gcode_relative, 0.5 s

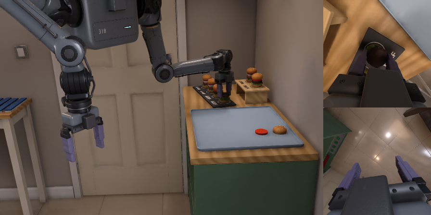R 353 -401 1045, 0 0 -100, 0 -100 0, 94. L 217 623 921, 0 0 -100, -35 -94 0, 51. Base. Camera 1095 -907 1460, -62 71 -33, 76 64 -6

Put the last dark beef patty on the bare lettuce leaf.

T2 G91 G1 X-6.0 Y8.9 Z-11.7 A-0.1 B-0.2 C0.1 S49.1
